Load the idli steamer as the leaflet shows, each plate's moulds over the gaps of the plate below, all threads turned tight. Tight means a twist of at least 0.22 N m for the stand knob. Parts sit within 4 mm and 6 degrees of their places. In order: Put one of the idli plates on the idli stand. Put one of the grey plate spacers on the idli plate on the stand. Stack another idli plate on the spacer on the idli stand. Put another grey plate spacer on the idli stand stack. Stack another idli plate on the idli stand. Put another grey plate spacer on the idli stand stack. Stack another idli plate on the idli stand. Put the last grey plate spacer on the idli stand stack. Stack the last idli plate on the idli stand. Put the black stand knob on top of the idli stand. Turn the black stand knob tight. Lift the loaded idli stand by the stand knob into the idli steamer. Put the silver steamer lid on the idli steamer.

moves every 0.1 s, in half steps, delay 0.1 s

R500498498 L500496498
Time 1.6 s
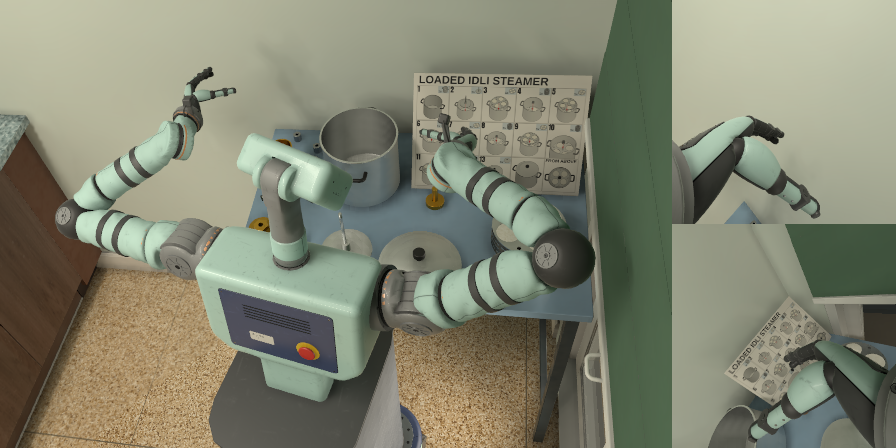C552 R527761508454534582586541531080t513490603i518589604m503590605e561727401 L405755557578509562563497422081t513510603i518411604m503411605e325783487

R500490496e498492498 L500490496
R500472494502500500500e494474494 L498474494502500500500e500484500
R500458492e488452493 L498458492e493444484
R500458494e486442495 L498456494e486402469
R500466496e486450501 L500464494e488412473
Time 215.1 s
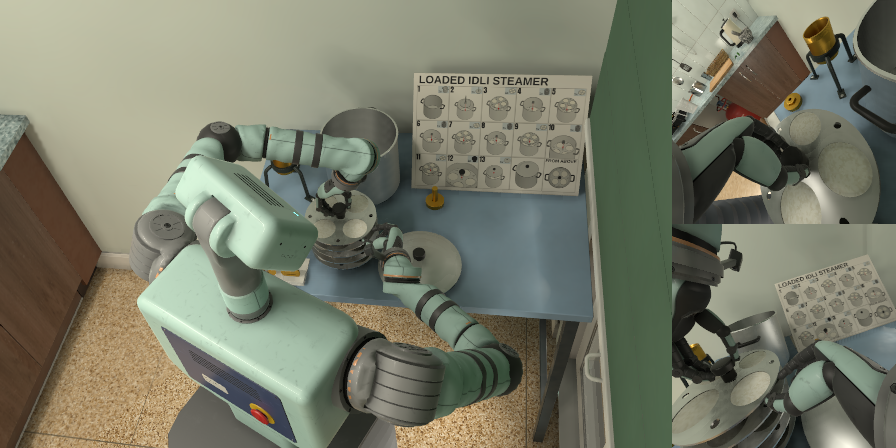C552 R484821491431547556563500578014t513521604i513558605m505537563e538789387 L466814505517599498598483490027t522481604i516439605m502444605e413745497

Lt499502500i500498500m500498500
Lt498506500i500495500m500493500
Lt495510500i501489500m501486500
Lt493508500i501492500
Ri501501500 Lt494505500i501497500m501493500
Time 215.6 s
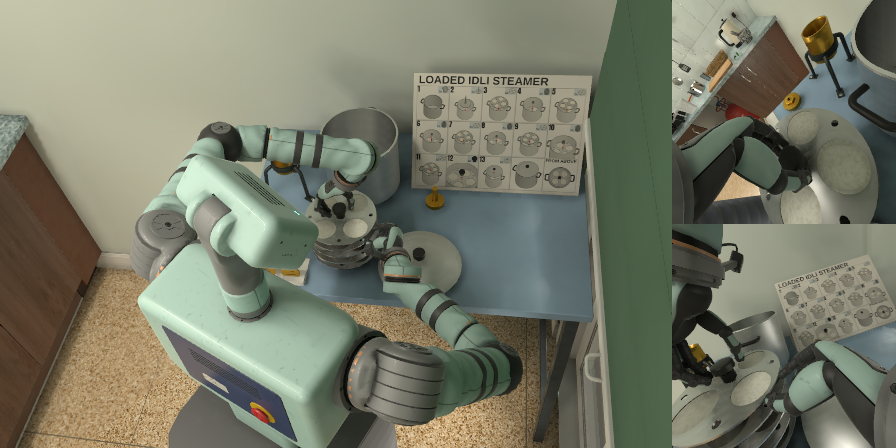C552 R484821491431547556563500578014t513521604i513559606m505537563e538789387 L466815506517598498598483490047t518490605i517429606m503431605e413746497

Lt496502500i501501500m501499500
Ri501500500
Lt498500500
Ri500499500
hold
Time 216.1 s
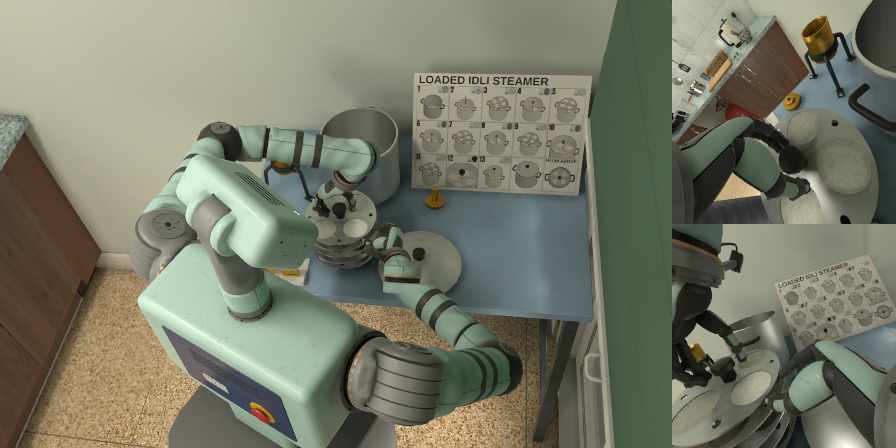C552 R484821491431547556563500578014t513521604i513559606m505537563e538789387 L466815506517598498598483490049t513492604i518430606m504430605e413746497

hold
Ri500499500 L498494500502460500500
R500496498 L498490502502418500500
R506496494i501498500 L500492500500400500500
R511496487 L500496496500396500500
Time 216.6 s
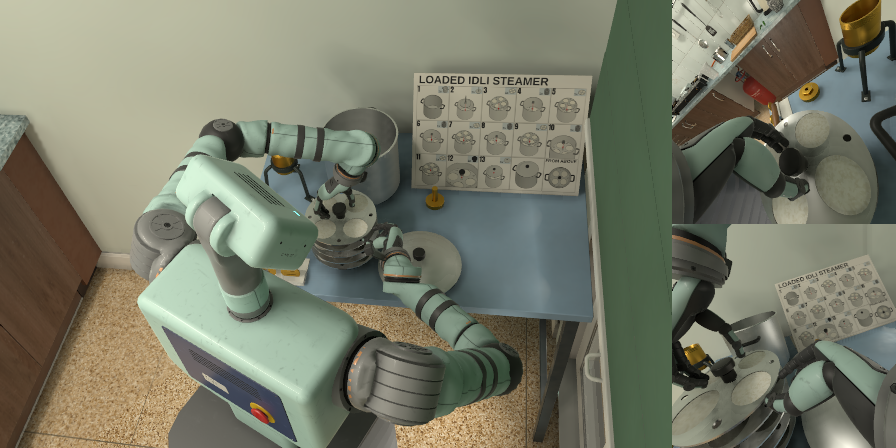C552 R484821491431547556563500578014t513521604i513559606m505537563e538789387 L466814506516598507591483538049t513491604i518430606m504430605e415743497

R519496481 L500496494500394498500
R525492478t500498500i500501500e525492482 L500496496500392498500
R530488472i499502500e533486478 L502498496500394500500
R538486466t500498500i499502500e536484470 L502498498498394500500
R536484468t500496500i499505500e534484470 L502496500492392498500
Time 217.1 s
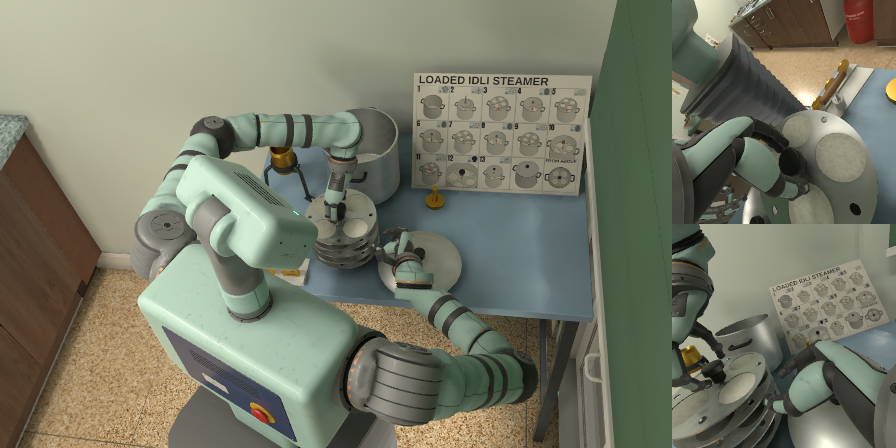C552 R491820485432547556563500578016t513519604i513559606m505537563e544788382 L466814506504598517524482595049t513491604i518430606m504430605e410742498

R531484474i500504500e527484476 L500498500488392497500
R517488485e515490487 L498498500484394493500
Re504496498 L496498500483394489500
L496500500485392487500e417494493
L496498500489396483500
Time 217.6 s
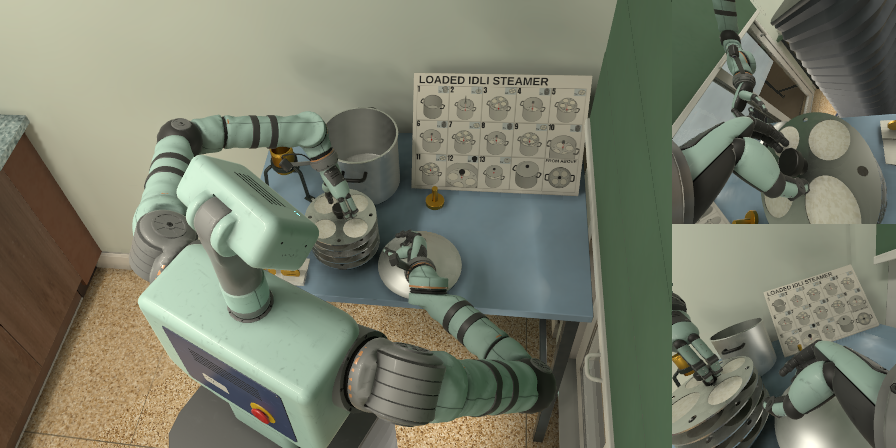C552 R496817481431547556563500578021t512516604i513563606m505537563e549785377 L466814506498600501422498562049t513491604i518430606m504430605e389742498

L496498498493410482500
L496500496497422486500e462462494
L498500498501430488500
R502498496 L502496496501448488500e514442505
L503494490497466490500
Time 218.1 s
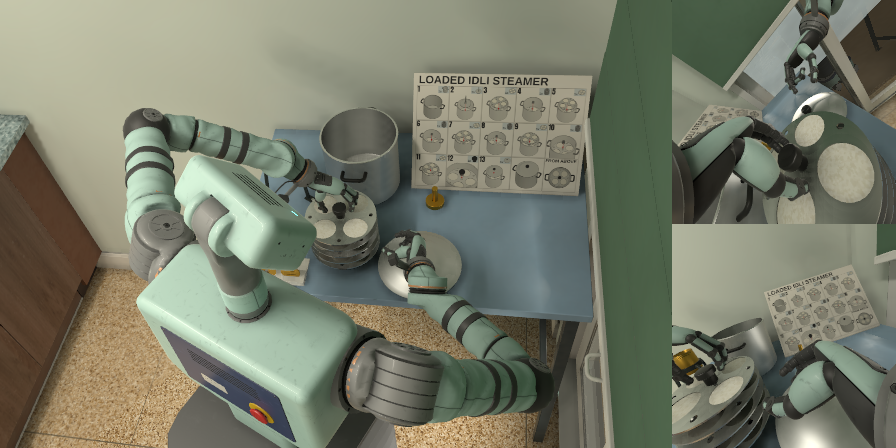C552 R496817481431547556563500578021t512516604i513563606m505537563e549785377 L466815507511599501401511496049t513491604i518430606m504430605e381730497

L501496490498472494500e461544488
L496498498502472494500e459558484
L496498500504472494500
L498496500502472494500
L502500498502478494500
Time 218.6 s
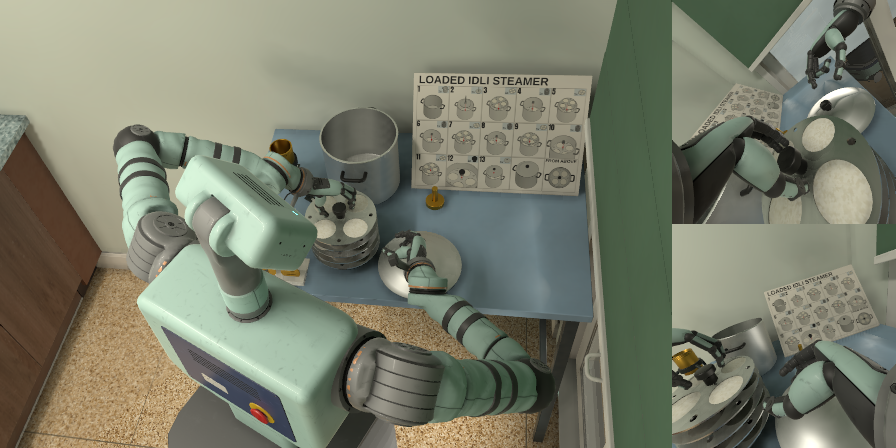C552 R496817481431547556563500578021t512516604i513563606m505537563e549785376 L466815506515599504406516470049t513491604i518430606m504430605e371743493

L502508498502488498500
L502512498t500495500i500504500m500505500
hold
Lt500495500i500505500m500505500
Lt500496500i500505500m500505500
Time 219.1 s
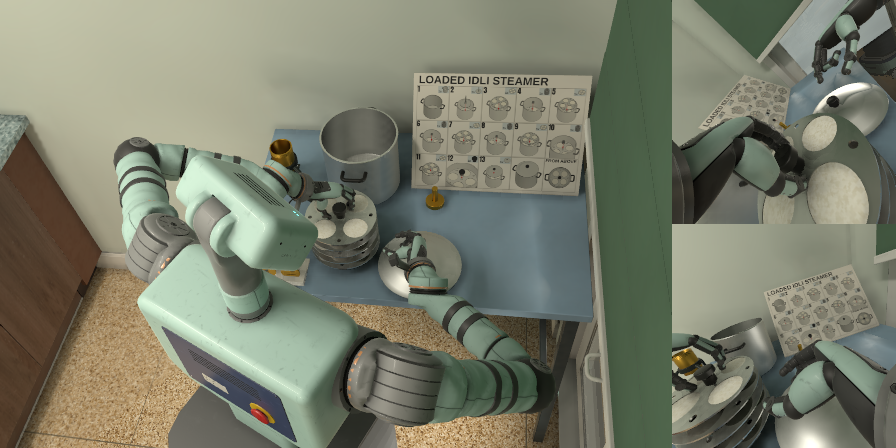C552 R496817481431547556563500578021t512516604i513563606m505537563e549785377 L466817506516599506408517465040t513487605i518434606m504435605e370747492

Lt500496500i500506500m500504500
Lt500496500i500506500m500504500
Lt500496500i500506500m500504500
Lt500496500i500501500m500504500
Lt500496500m500504500
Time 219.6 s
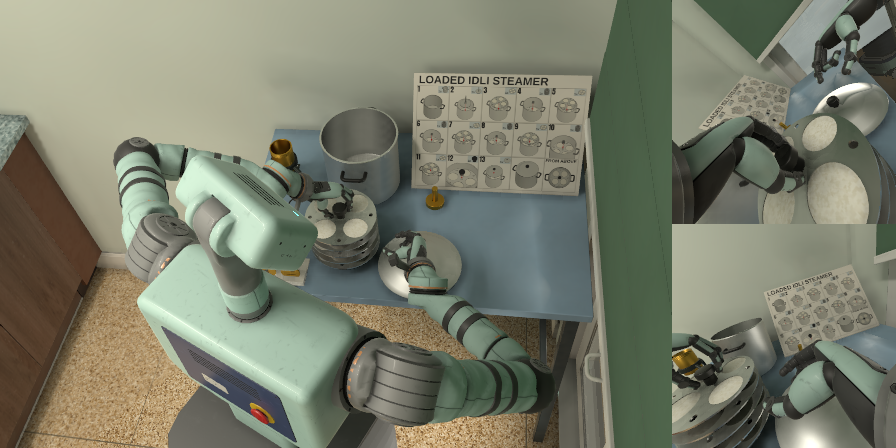C552 R496817481431547556563500578021t512516604i513563606m505537563e549785376 L466817506516599506408517465029t513482605i518440606m504441605e370747492

Lt500495500m500505500
Lt500495500m500499500
R500496498 Lt500495500m500499500
Lt500497499i500505499m500503499
Lt501489496i500511497m500507498
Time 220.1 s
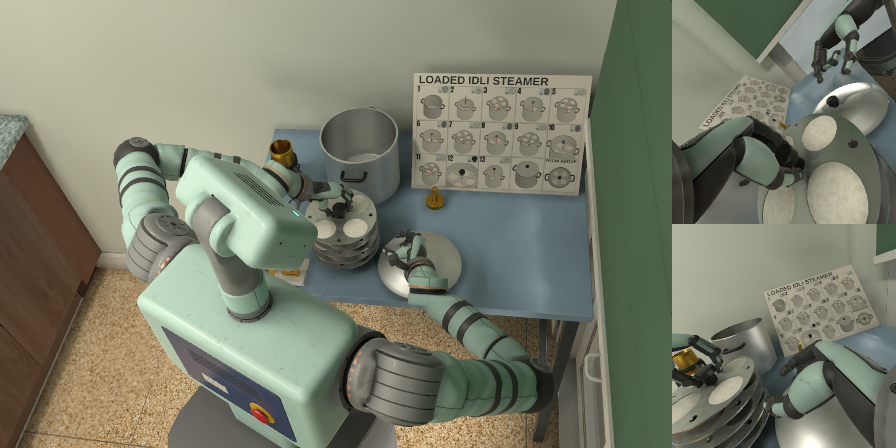C552 R496817481431547556563500578021t512516604i513563606m505537563e549785377 L466817506516599506408517465024t513477605i518439606m504442605e370747492

Lt502480493i499517495m500510497
hold
Lt501486496i500511497m500505498
hold
Lm500504499
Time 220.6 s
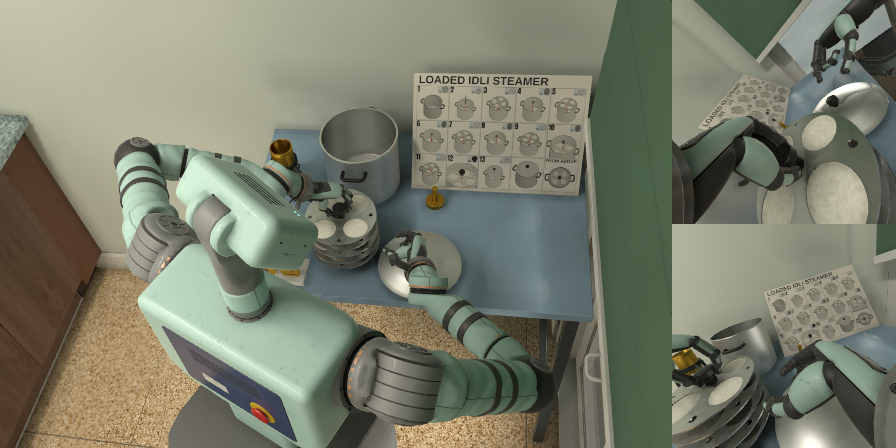C552 R496817481431547556563500578021t512516604i513563606m505537563e549785377 L466817506516599506408517465019t513475604i518442605m503446605e370747492

hold
hold
hold
hold
L500492496
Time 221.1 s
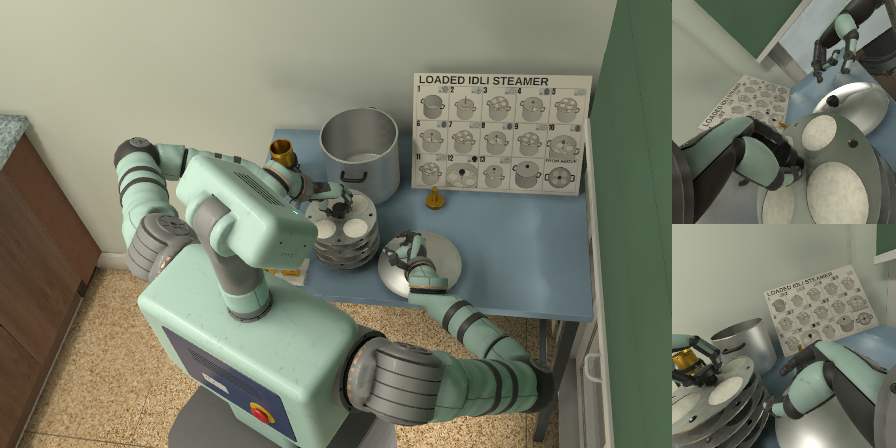C552 R496817481431547556563500578021t512516604i513563606m505537563e549785377 L466817506516599506408517465019t513475604i518442605m503446605e370747492

hold
Lt501485495i499512497
Lt501486495i499511497
Lt501485495i499512497m501504498
L500490496t502481494i499514496m501506498
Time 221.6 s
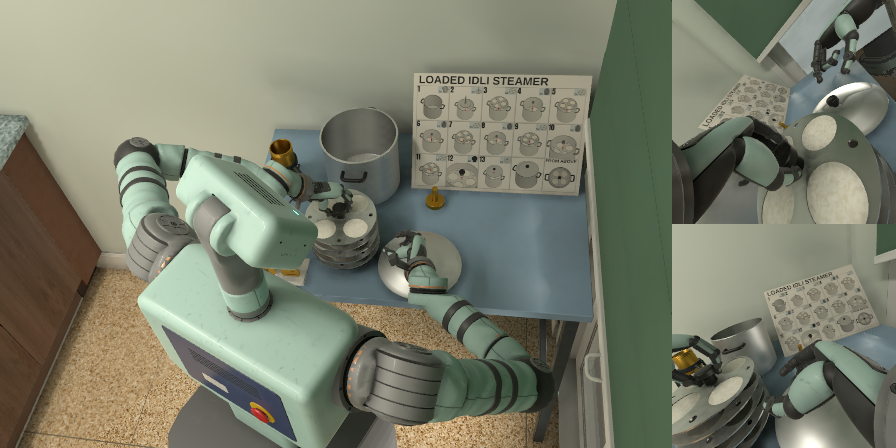C552 R496817481431547556563500578021t512516604i513563606m505537563e549785377 L466817506516599506408517465019t513475604i518442605m503446605e370747492

L500482496t502479492i499516495m500507497
L500470494
L502456494
L504450494m501506497
L508436492
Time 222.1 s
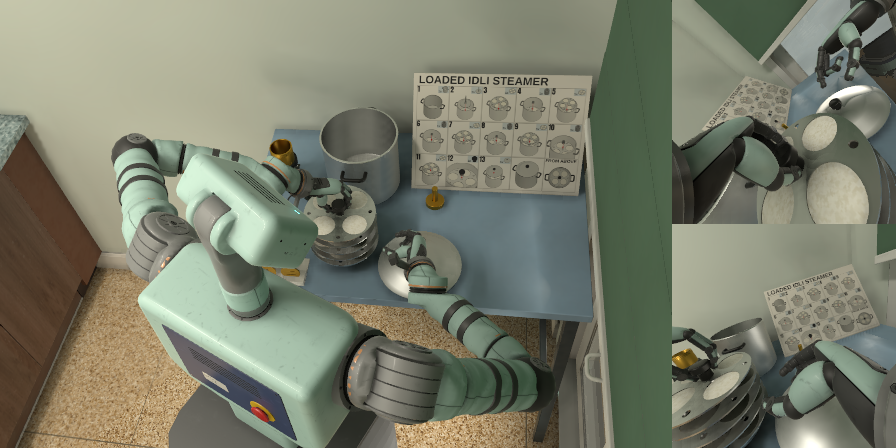C552 R496817481431547556563500578021t512516604i513563606m505537563e549785376 L466812506516599506408517465018t513475604i518442605m503446605e370744492

L508432492
L506428492
L504422494
L502412494
L500408496
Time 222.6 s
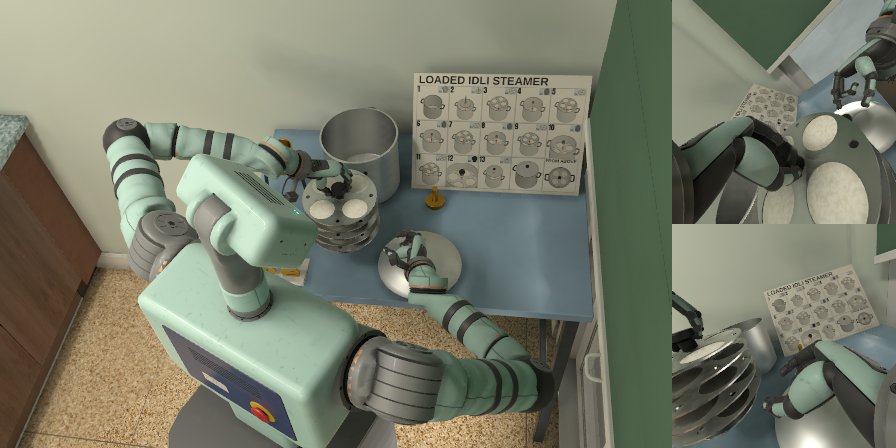C552 R496817481431547556563500578021t512516604i513563606m505537563e549785376 L468794506516599506408517465019t513475604i518442605m504446605e369732493

L502406500
L502406504500496500500
L505412520500490500500
L508422538500484500500
L513440555500478500500
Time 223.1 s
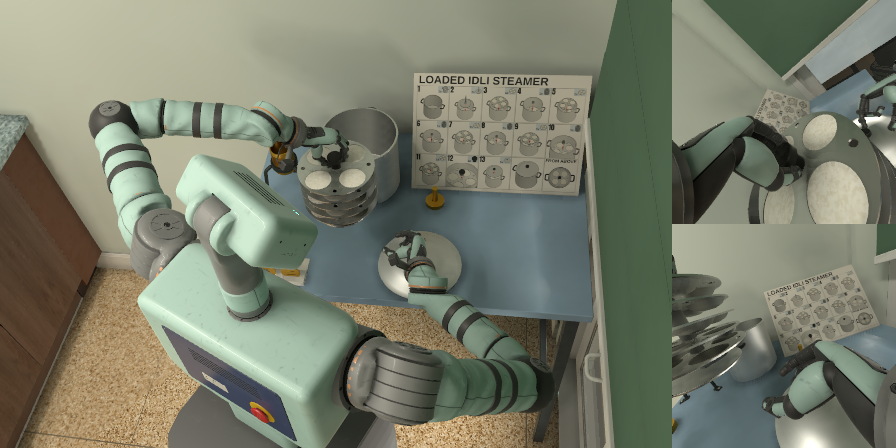C552 R496817481431547556563500578021t512516604i513563606m505537563e549785376 L469773511515599506410517459019t513475604i518442605m504446605e369720492

L516458567502474500500e533490512
L516474573502472498500e535500514
L515486575502470498500e541506516
L515488575502470500500e543506515
L516486573502470500500e547506515
